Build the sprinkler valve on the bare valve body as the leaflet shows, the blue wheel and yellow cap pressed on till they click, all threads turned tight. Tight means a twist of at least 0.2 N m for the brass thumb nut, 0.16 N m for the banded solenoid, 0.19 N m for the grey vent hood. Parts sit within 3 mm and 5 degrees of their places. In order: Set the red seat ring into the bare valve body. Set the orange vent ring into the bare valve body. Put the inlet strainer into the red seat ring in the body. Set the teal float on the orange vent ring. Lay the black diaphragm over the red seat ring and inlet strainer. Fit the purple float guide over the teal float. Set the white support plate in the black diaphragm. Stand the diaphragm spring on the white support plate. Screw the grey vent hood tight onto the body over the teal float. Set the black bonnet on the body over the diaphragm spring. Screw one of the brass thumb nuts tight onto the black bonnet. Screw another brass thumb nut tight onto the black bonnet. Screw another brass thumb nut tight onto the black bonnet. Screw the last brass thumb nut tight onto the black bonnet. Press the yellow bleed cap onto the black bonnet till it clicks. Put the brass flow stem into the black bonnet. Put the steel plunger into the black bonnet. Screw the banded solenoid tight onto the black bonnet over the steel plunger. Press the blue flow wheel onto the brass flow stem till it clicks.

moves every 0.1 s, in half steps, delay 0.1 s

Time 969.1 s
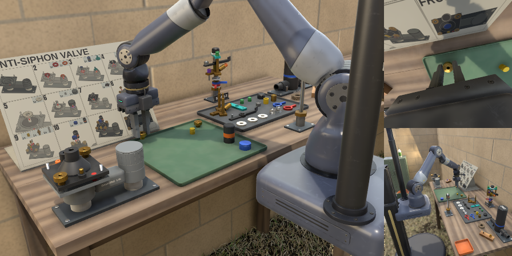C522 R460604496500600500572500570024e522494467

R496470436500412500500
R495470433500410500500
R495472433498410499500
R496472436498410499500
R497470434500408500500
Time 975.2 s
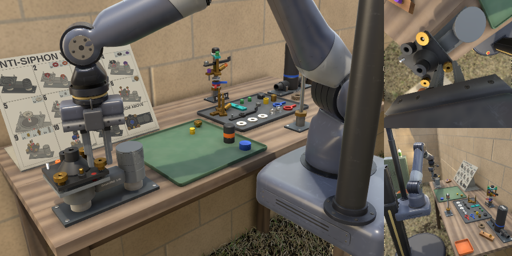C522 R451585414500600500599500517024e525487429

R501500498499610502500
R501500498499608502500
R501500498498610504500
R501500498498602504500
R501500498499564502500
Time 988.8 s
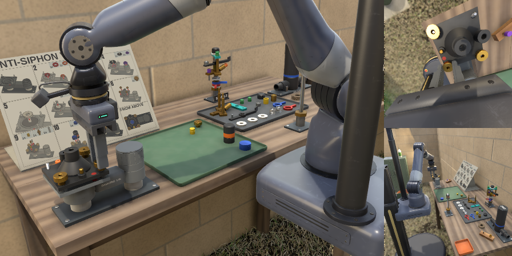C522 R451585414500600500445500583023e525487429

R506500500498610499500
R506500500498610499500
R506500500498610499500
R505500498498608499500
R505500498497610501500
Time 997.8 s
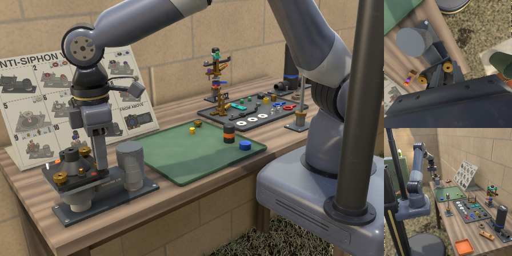C522 R451586414500600500540500408023e525487429

R503500499500500500510
R503500499500500500507
hold
hold
R502498501500492500500
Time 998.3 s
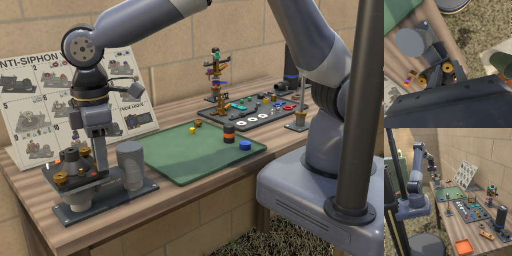C522 R451586414500600500540500408030e525487429

R502498501500456500500
R502498501500418500500
R502498501500404500500
R502498501500402500500
R502498501500398500500
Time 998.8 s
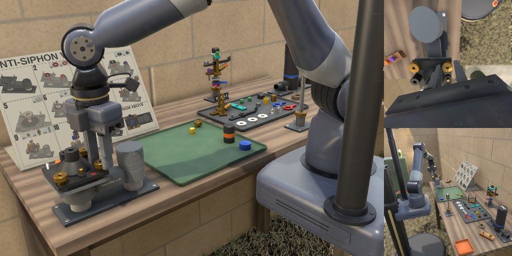C522 R451586414500600500585500447030e525487429

R502498501500398500500
R502498501501400498500
R502498501501398498500
R502500501500398500500
R502500501500400500500
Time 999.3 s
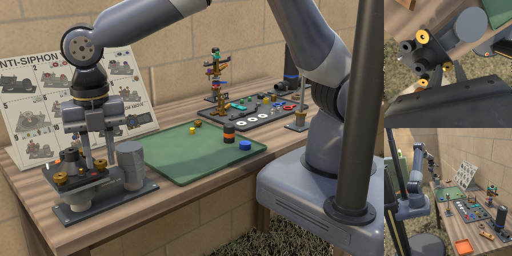C522 R451586414500600500595500531030e525487429

R502498501500400500500
R502498501500400500500
R502498501501400498500
R502500501501398498500
R502500501500400500500
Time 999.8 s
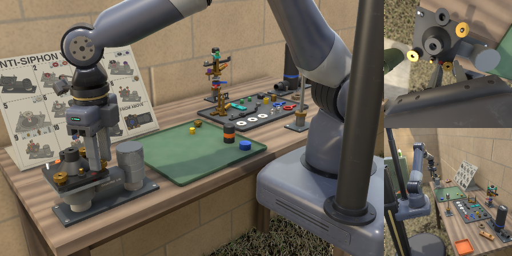C522 R451586414500600500529500596030e525487429

R502498501500400500500
R502498501500398500500
R502498501500406500500
R502498501500442500500
hold
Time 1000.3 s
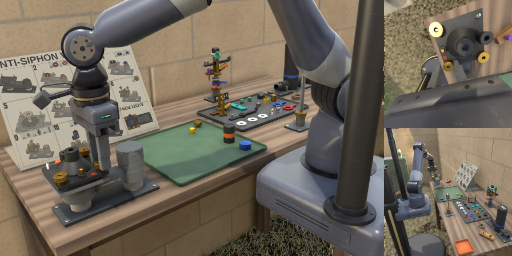C522 R451586414500600500439500579030e525487429

hold
R502500501500500500484
hold
hold
hold
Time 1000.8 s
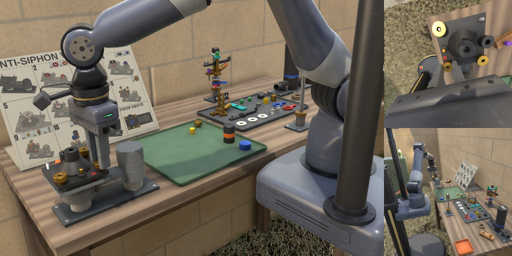C522 R451586414500600500433500574024e525487429

R504498500500508500500
R504498500500540500500
R504498500500576500500
R504498500500592500500
R503498499500596500500
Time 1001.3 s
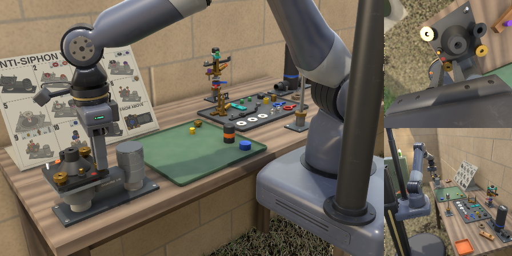C522 R451586414500600500457500590024e525487429

R503498499500598500500
R503498499499598502500
R504498500499596502500
R504498500500594500500
R504498500498594499500
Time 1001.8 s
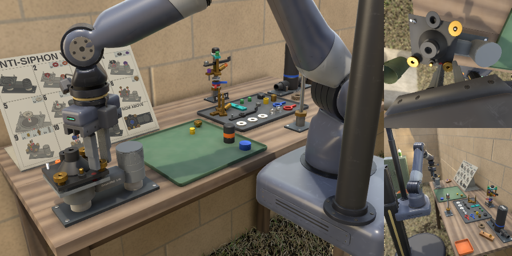C522 R451586414500600500552500585024e525487429

R504498500499596502500
R504498500499596502500
R504498500497596501500
R504498500497594501500
R504498500500592500500
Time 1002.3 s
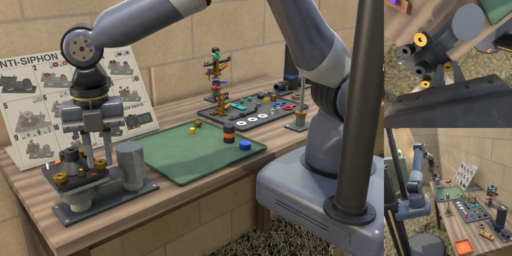C522 R451586414500600500599500514024e525487429

R504498502500560500500
hold
hold
hold
R504500502500536500500
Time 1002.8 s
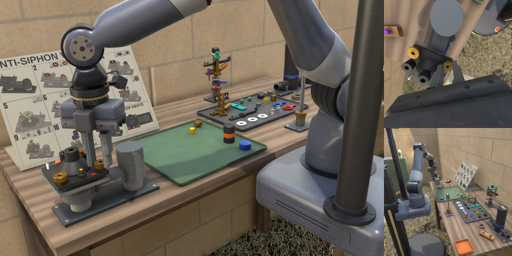C522 R451586414500600500598500479023e525487429

R504500502500572500500
R504500502500584500500
R504498502500586500500
R504498500498588499500
R504498500498580499500
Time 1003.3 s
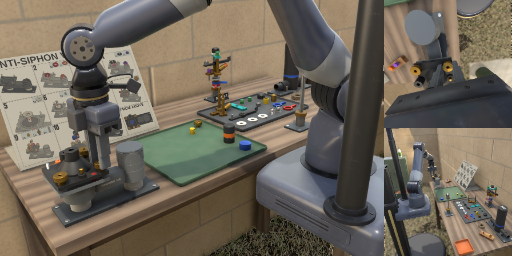C522 R451586414500600500571500430024e525487429

R504500500500550500500
hold
hold
hold
R504500500500502500510
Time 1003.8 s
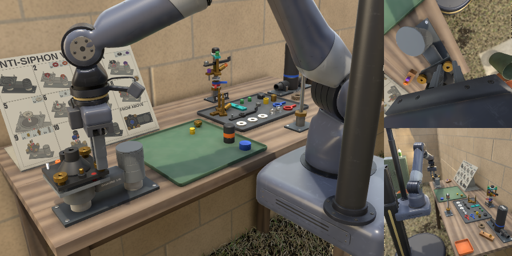C522 R451586414500600500541500409024e525487429

R504500500500502500507
R502498501
hold
hold
hold
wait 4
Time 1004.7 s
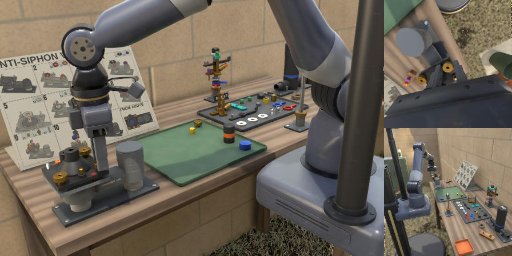C522 R451586414500600500540500409031e525487429

R502472505500498500500
R507450514500492500500
R522462546500468500500
R537486578500442500500
R543502595500430500500
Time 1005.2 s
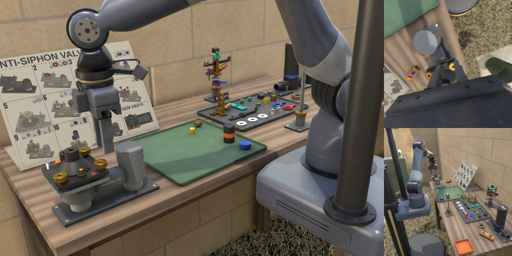C522 R454579421500600500556500417031e529484432

R546508599501428498507
R546510599501426498500
R546510599501426498500
R546514599501426498500
R546516599500426500500
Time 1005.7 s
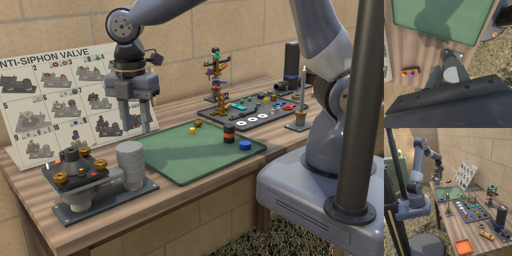C522 R465581445500600500594500465038e538478442

R545520596500428500500
R545524596503428499500
R545526596503426499500
R545526596500428500500
R546526599500428500500
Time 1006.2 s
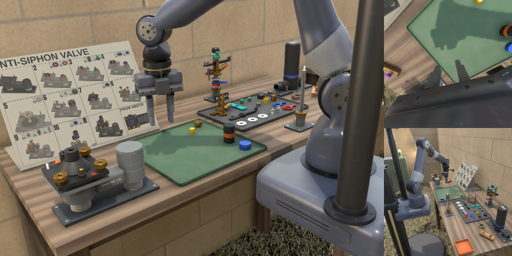C522 R479588475500600500592500539038e542477452

R545524596501428498500
R543524595503426499500
R545526596502426501500
R545526596500428500500
R543524595501430498500
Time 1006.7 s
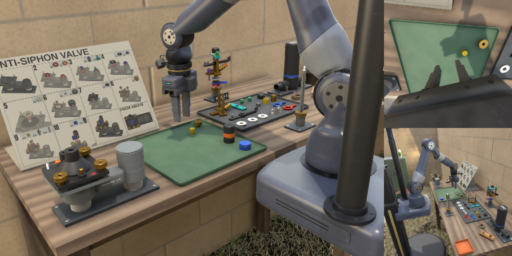C522 R491595501500600499546501589038e543479464

R541524590503432499500
R538520581503438499500
R530514560500454500500
R518510540500470500500
R510504517503484499500
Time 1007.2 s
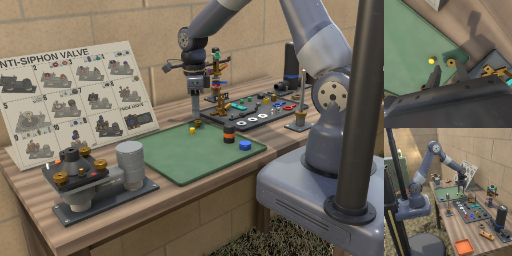C522 R500601522500600499494501600038e543484477

R505500504
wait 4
R501498498
hold
hold
hold
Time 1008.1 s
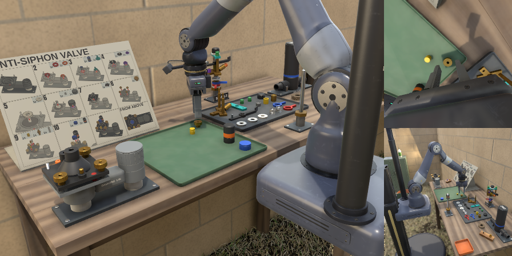C522 R501602523501600501490499599038e543485478

R501516498
R501532498
R503534499
R503528499
R503514499
hold
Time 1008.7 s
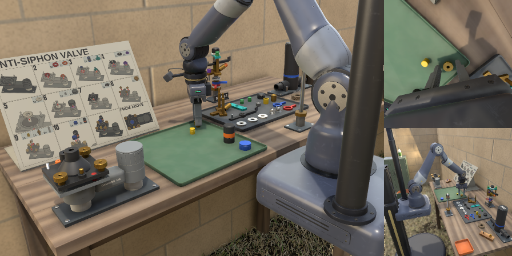C522 R501608523501600501490499599038e541488481

hold
R503500499499500502479
hold
hold
R500498500
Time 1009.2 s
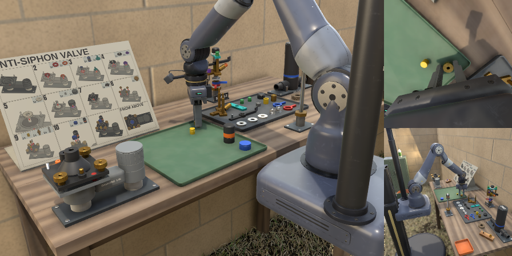C522 R501609523500600500490500599028e541488481

hold
hold
hold
R503498499500500500490
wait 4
R496474494500496500500
R488450482500486500500
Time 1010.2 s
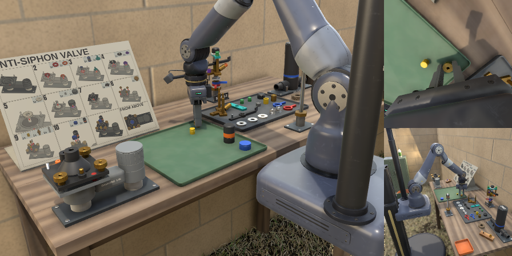C522 R501609523500600500490500599023e541488481

R469452455500464500500
R450466427500442500500
R439472412500432500500
R438472410500430500500
R437472411500430500500
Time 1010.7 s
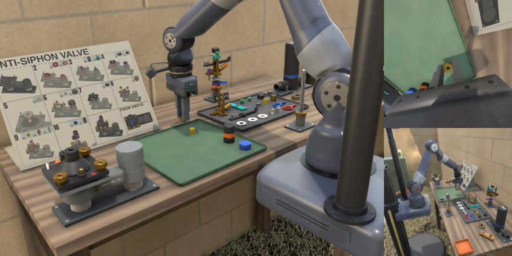C522 R489598506500600501446499584023e540483470

R437470411498428499500
R438470414498430499500
R436472413499430502500
R437472411499428502500
R439472412498430499500
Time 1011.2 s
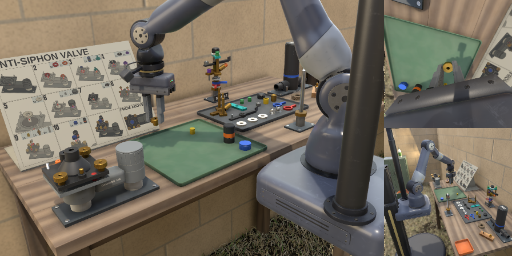C522 R471590482500600501405500531023e535482458

R437470411498428499500
R439472412500430500500
R439472412499430502500
R437470411499428502500
R438470414500428500500
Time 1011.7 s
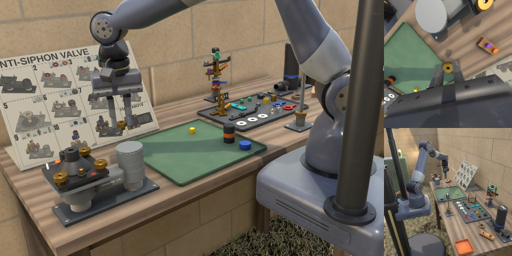C522 R452583458500600500407500464023e528485448

R438472414500430500500
R439472412498430499500
R439472412498430499500
R438472414499430502500
R442474416499432502500
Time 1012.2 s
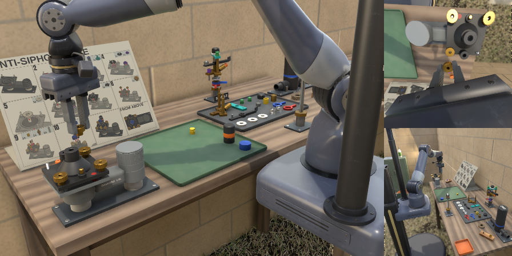C522 R436576436501600500445501416023e517493438

R449488425499440502500
R459508442500452500500
R476524469500472500500
R492532488
R501520498497498501500
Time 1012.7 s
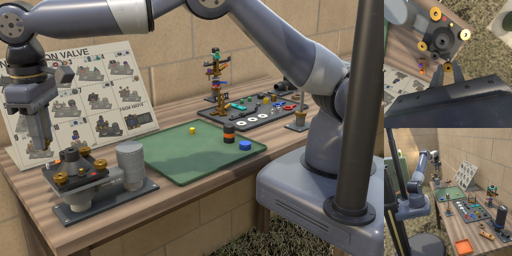C522 R423576418500600501492501400023e507506430

hold
hold
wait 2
R502510501
R502522501
R502522501
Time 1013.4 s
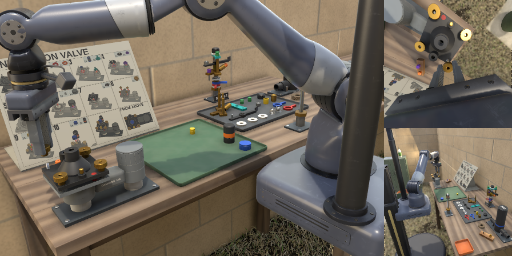C522 R423579418500600499492499400023e506507430

R502518501
R502516501
R502514501
hold
R500502500
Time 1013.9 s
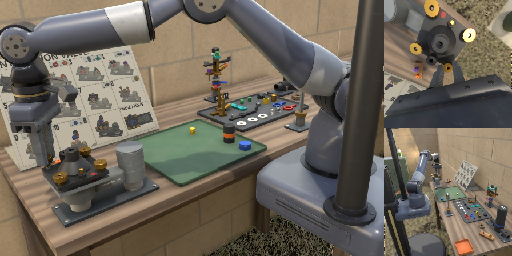C522 R423585418500600500492500400023e505508430

hold
hold
R500498500501546503500
R500500500501594503500
R500500500499610502500
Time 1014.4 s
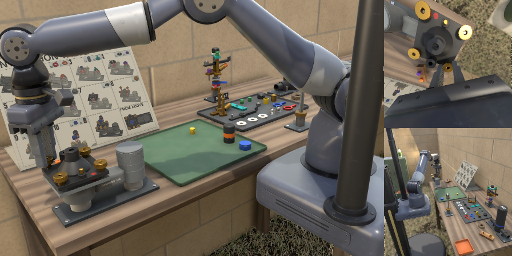C522 R423586418500600500469500405023e505508430

R502498501499610502500
R502500501499610502500
R502500501499610502500
R502500501499612502500
R502500501499612502500
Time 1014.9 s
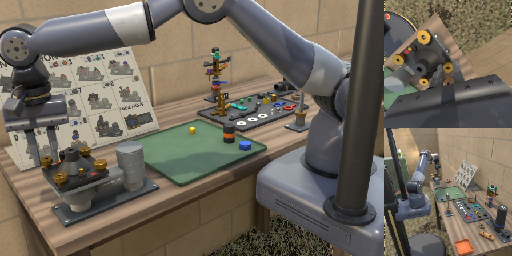C522 R423586418500600500402500479023e505508430

R502498501499608502500
R504498502499610502500
R504498500499610502500
R504498500500610500500
R504498500500610500500
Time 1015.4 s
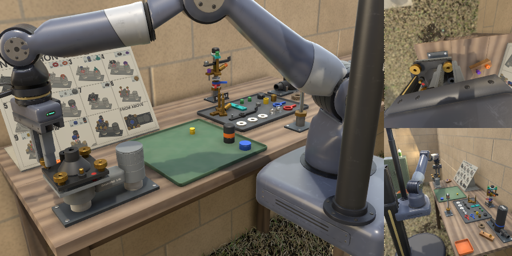C522 R423586418500600500425500567023e505508430

R504498500500608500500
R504498500500610500500
R504498500500610500500
R505498498499608502500
R505498498499610502500
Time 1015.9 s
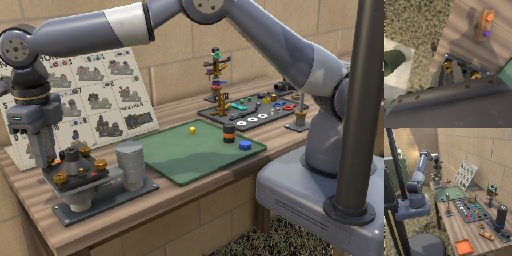C522 R423586418500600500520500598023e505508430

R503498497500612500500
R503498497498608499500
R503498497497608501500
R503498497499610502500
R503498497499610502500
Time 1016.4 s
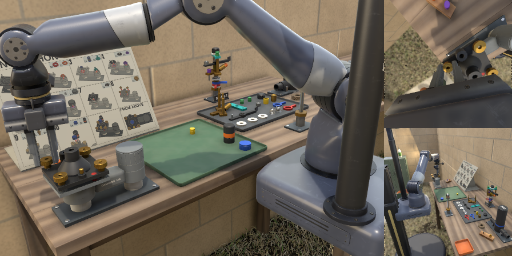C522 R423586418501600500598499521023e505508430

R502498496499608502500
R502498496499610502500
R501500498499610502500
R501498498499610502500
R501498498499602502500
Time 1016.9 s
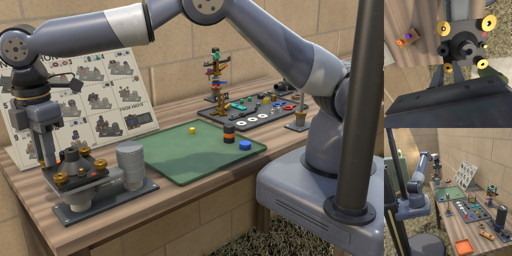C522 R423586418501600500568499426023e505508430

R501498498499564502500
R501498498501522503500
hold
hold
R501498498499498502510
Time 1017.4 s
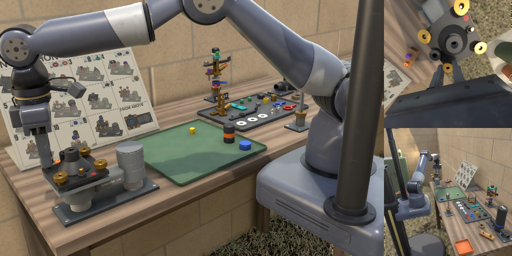C522 R423586418500600500534500406023e505508430

R501498498499498502507
hold
hold
R502498501500492500500
R502498501500454500500
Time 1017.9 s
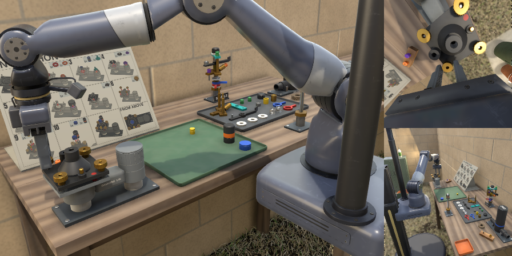C522 R423586418500600500536500407030e505508430

R504498502500412500500
R504498502500396500500
R502498501500392500500
R502496501500390500500
R504496500502390501500
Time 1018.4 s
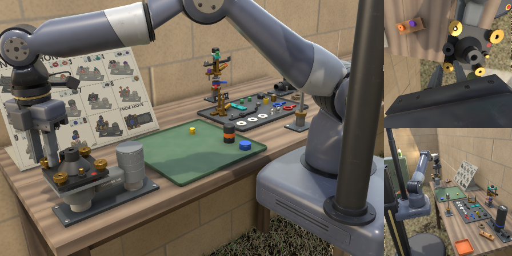C522 R423586418500600499594500466030e505508430

R504498500502390501500
R502498501501392498500
R502496501501390498500
R502498501500390500500
R502498501500392500500
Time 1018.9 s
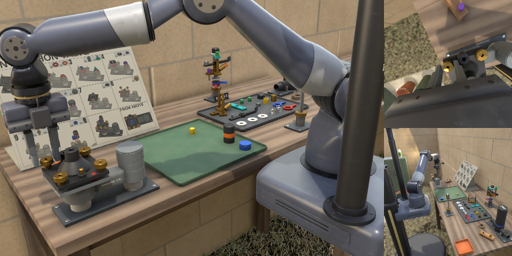C522 R423585418500600500576500564030e505508430

R502498501501392498500
R504498502501390498500
R504498502500390500500
R502498501500392500500
R502498501500388500500
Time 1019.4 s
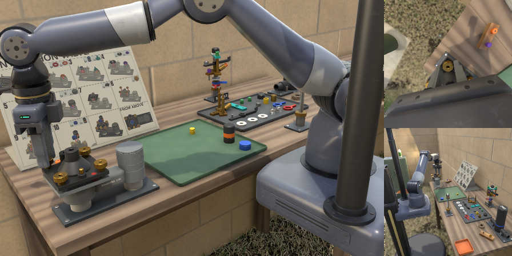C522 R423585418500600500484500599030e505508430

R503500499500390500500
R502498501500390500500
R502498501500390500500
R502498501500390500500
R502498501502392501500
